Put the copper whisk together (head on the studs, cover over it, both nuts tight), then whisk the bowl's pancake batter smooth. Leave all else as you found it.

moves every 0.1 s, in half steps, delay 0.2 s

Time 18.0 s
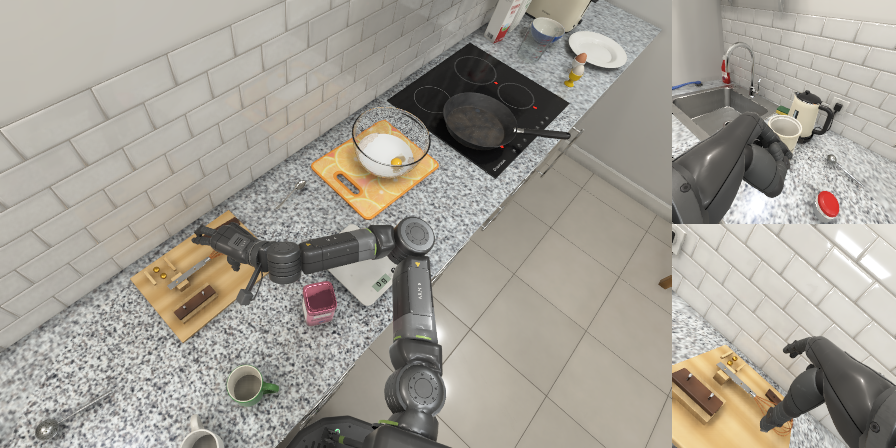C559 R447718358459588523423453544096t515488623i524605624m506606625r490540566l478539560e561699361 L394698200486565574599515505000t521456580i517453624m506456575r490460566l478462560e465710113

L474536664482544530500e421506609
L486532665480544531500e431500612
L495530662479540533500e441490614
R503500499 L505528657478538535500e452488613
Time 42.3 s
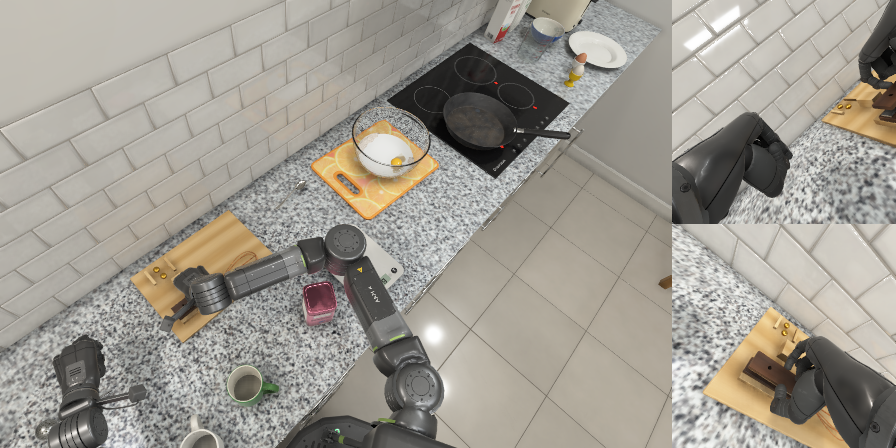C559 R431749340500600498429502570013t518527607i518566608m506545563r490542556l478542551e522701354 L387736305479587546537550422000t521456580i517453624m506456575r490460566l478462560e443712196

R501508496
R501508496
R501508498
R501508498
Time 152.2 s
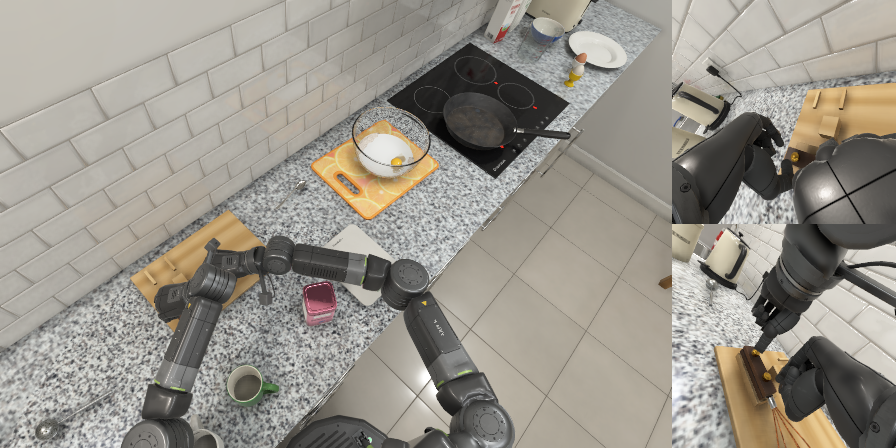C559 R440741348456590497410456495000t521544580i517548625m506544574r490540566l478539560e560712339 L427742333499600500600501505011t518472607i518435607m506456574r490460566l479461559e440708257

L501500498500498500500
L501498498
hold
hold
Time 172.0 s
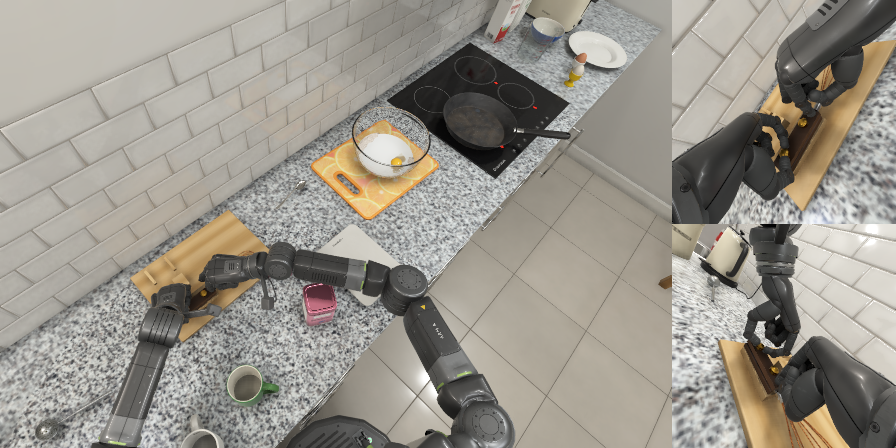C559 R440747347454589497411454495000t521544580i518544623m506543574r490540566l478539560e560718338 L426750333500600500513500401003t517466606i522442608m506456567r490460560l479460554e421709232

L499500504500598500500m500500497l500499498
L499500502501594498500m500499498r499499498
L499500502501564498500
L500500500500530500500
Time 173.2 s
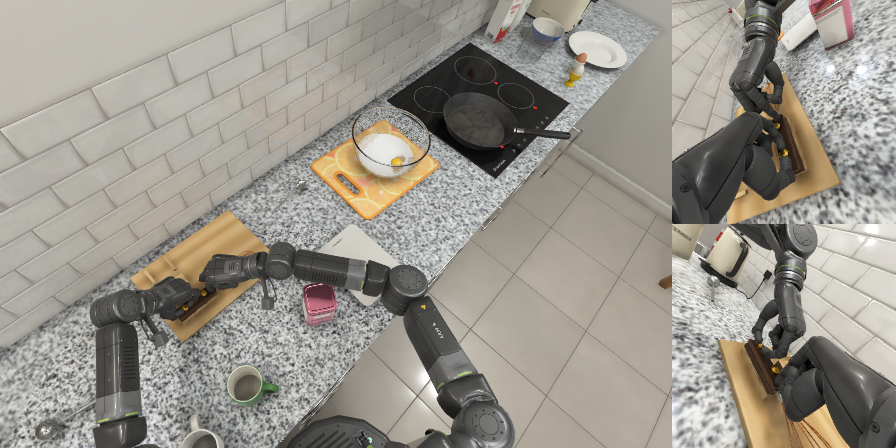C559 R440747347454589497412454495000t521544580i518544623m506543574r490540566l478539560e560718338 L426750334500600500439500421005t518467607i519440608m507455563r490459556l478459551e428711243

L499500496500404500500t500504501i500497500
L503500497500404500500t500503500i500495500m500501504r500501502l501500503
L503498499501404498500i499495499m500500506r500501506l501501503
L504498501501404498500i499498499m500500506r500501505l501501506
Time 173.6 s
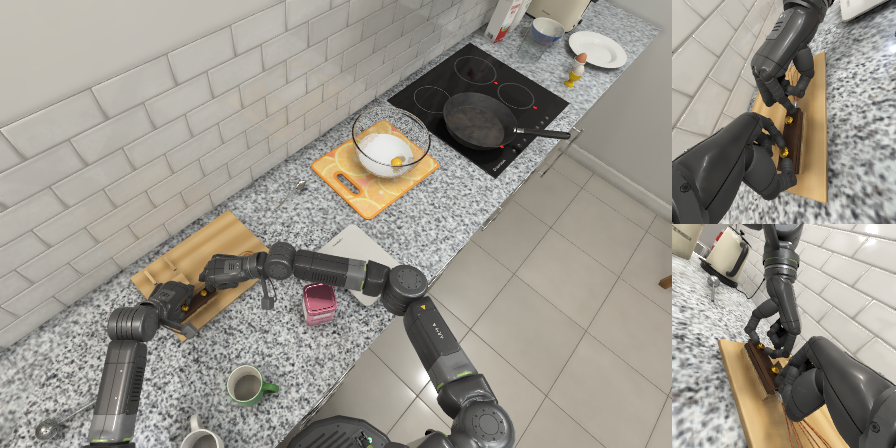C559 R440747347454589497411454495000t521544580i518544623m506543574r490540566l478539560e560717338 L426750333499600500494500400010t518471607i519436608m507456564r490459556l478459552e422709232

L502498501500400500500t499500500m500500506
L504498501500392500500m500501505r500500502
L502498501500386500500i500501500r500500502l500500502
L504500501500382500500r500500502
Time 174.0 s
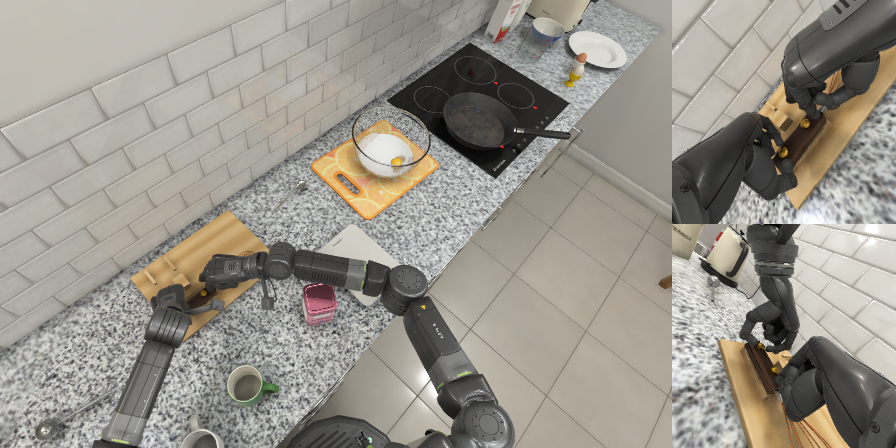C559 R440747347454589497411454495000t521544580i518544623m506543574r490540566l478539560e560717338 L426750333500600500556500417012t517472607i518434608m507456573r490460562l478460557e423706235

L502500501499382502500r500500502
L504498501497380501500r500500502l501500501
L504498499498396499500r500500502
L504500499498436499500e549494551
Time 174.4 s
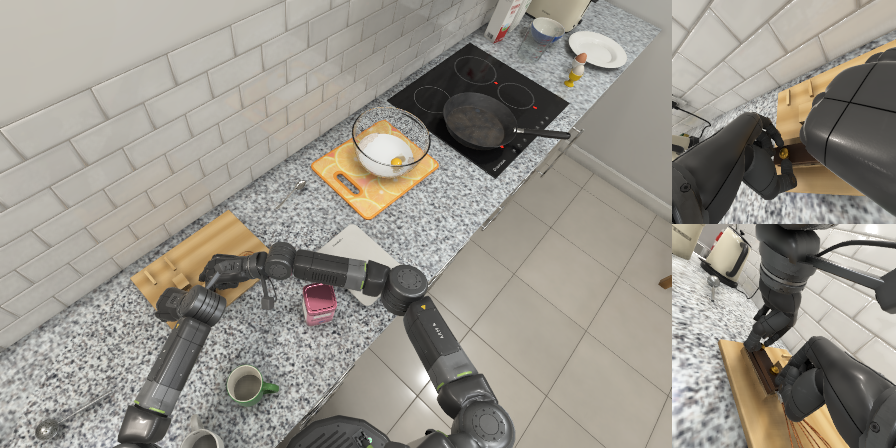C559 R440747347454589497411454495000t521544580i518544623m506543574r490540566l478539560e560717338 L426750333500600501598500481011t517472607i518435608m507457574r490460565l478460559e433706251

hold
hold
hold
hold
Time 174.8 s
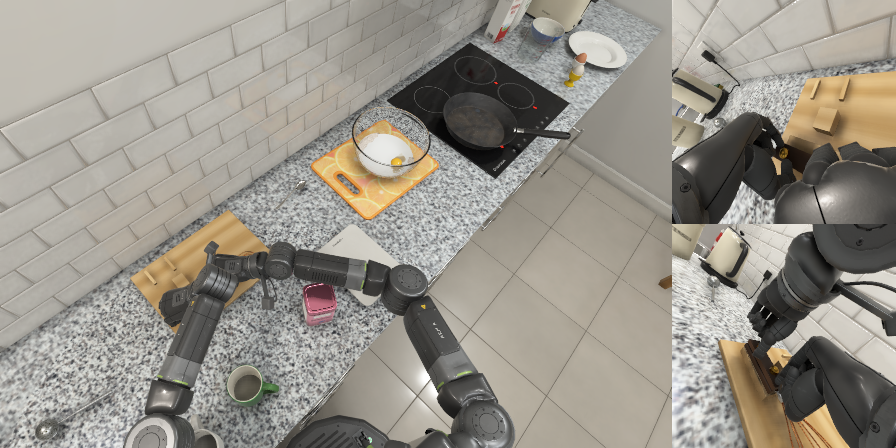C559 R440747347454589497412454495000t521544580i518544623m506543574r490540566l478539560e560718338 L427750333500600500600500509011t517471607i518435608m507457574r490460566l479460559e439706257

R506532500
hold
Lt500495499i500504500
L502500501500506500500i500505500
L502500501500510500500t500496500i500505500
L500500500500514500500i500505500
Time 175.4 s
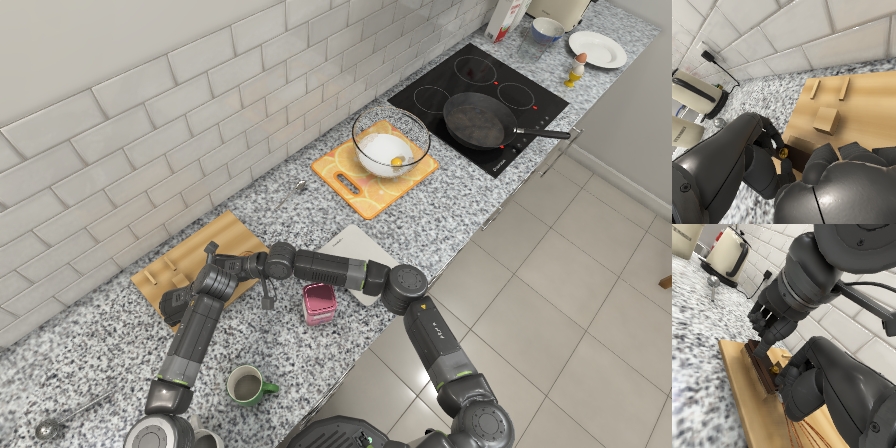C559 R441747347454589497411454495000t521544580i518544623m506543574r490540566l478539560e560718338 L427750333500600500600500508006t517468606i518438608m507457574r490460566l479460559e439706257

L500500500500528500500t500499500i500499500
L500500500500562500500t500501499i500502499
L500500500500594500500t501496497i502507496m500500498r500499498l500500498
L498500499500610500500t501491495i502512494m500500497r500500497e434500416
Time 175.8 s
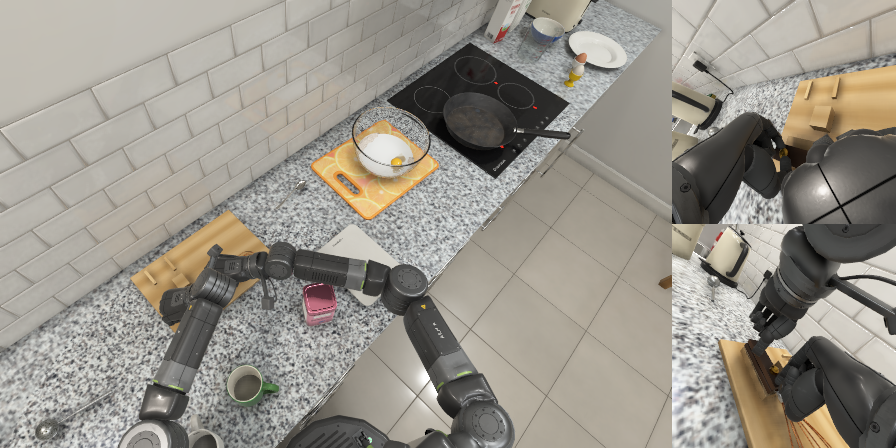C559 R441747347454589497411454495000t521544580i518544623m506543574r490540566l478539560e560718338 L427750333500600500599500487004t517467606i518439608m507457574r490460566l479460559e435706252

L500500500501614498500t501489494i502513493m500500497r500500497l501500497
L500500500500614500500t501488494i503514492m500500497r500500497
L499500502500612500500t501487494m500500497r500500497l501500498
L501500503500604500500m500500497r500500497l500500498e479506460
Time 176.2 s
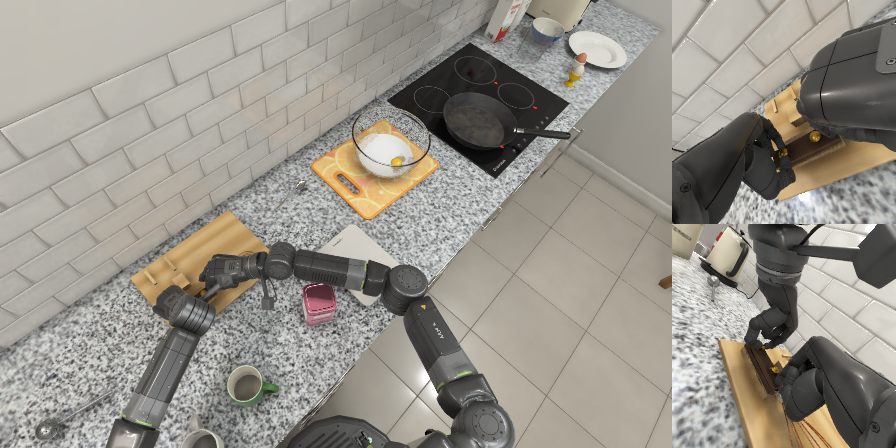C559 R440747347454589497411454495000t521544580i518544623m506543574r490540566l478539560e560717338 L426750333500600500564500423003t518466606i518440608m507457570r490460562l479460556e424707237

L501500503501598498500i502515492m500500497r500500497l500500498e488500477
L501500503501596498500
L501500503500596500500m500500497r500499498l500499498
L503500503500596500500
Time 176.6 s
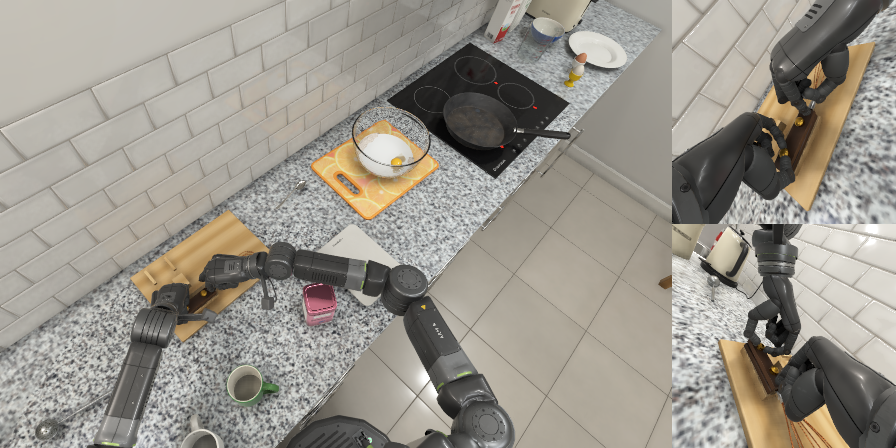C559 R440747347454589497411454495000t521544580i518544623m506543574r490540566l478539560e560717338 L426750333500600500502500400003t517466606i523441608m507457567r490460559l479460554e421708232

L501500503500598500500
L504500501502588501500m500499498r500499498l500499498
L504500501502558501500
hold
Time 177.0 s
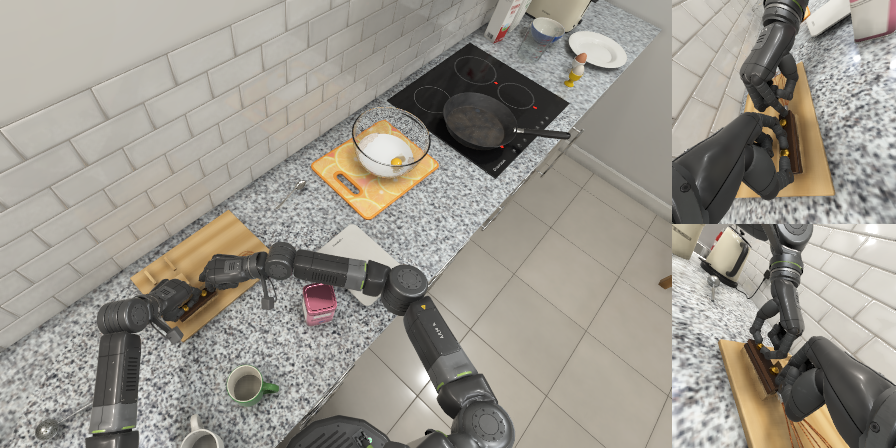C559 R440747347454589497411454495000t521544580i518544623m506543574r490540566l478539560e560717338 L426750334500600500443500418002t516466606i523442608m507456564r490459557l478459552e427710242

Lt505487492m500499499r499498499
L501500498500500500500
Lt505488494
L500500500500498500500t502494497i498507496r500501500
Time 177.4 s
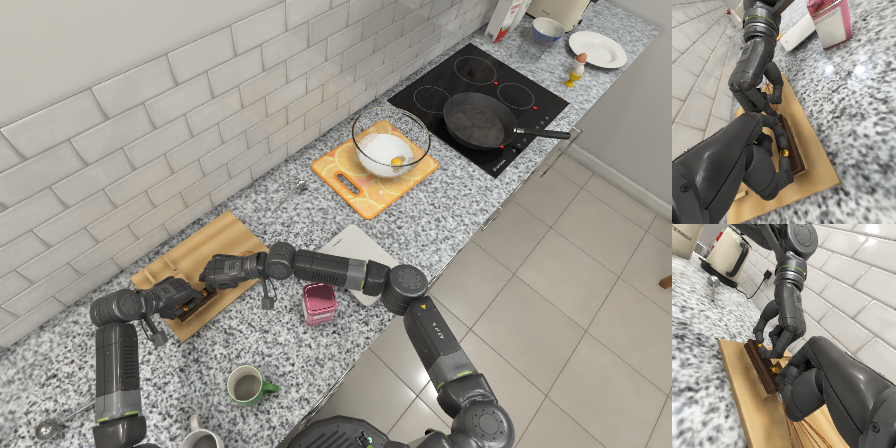C559 R440747347454589497411454495000t521544580i518544623m506543574r490540566l478539560e560717338 L426750334500600500435500424003t516466606i523442608m507455562r490457556l478458551e429710245

L499500502499494502500t499500500i499500500m500501500
L497500501499466502500t500501500i501499500
L498500499499432502500t500502500i501498500e462498442
L499500497500408500500t500503500i501497500
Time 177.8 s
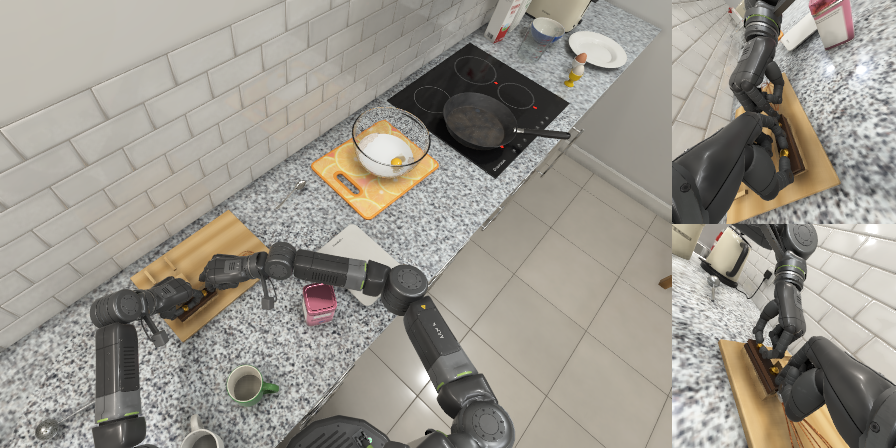C559 R441747347454589497411454495000t521544580i518544623m506543574r490540566l478539560e560717338 L426750334500600500440500420004t516467606i523441609m507455562r490458556l478458551e428710243

L501498498501404498500t500505501i500495500m500500502r500500502l500501501
L501498498503406499500t501503500i498495500m500501506r500501504l501503503
L503498499503406499500i495497500m500500507r500501507l500501504
L503498499500402500500m500500506l500501503
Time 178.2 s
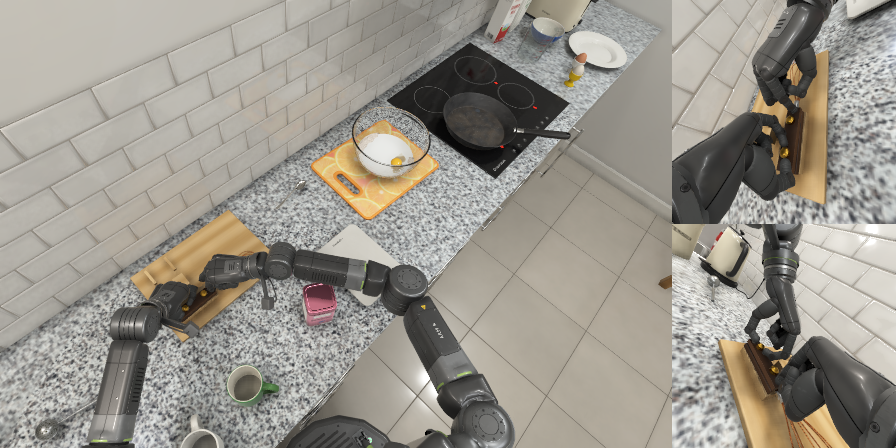C559 R440747347454589497411454495000t521544580i518544623m506543574r490540566l478539560e560717338 L426750333500600500497500400011t516471607i523436609m507456565r490459558l478460552e421708232

L504498501500398500500i497500499m500500506r500501504l500500505
L504498501500390500500i498500499r500501503
L502498501500384500500r500500502l501500504
L502496501500382500500r500500502
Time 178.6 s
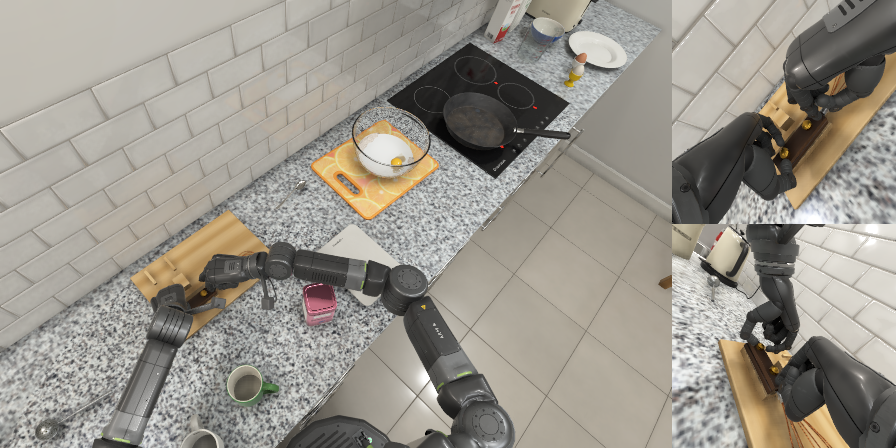C559 R441747347454589497411454495000t521544580i518544623m506543574r490540566l478539560e560717338 L426750333500600500560500420011t517471606i518435608m507457573r490460564l478461558e423705236

L502498501500382500500e563494587
L504500499498380499500
L504500499497402501500
L505500497498444499500
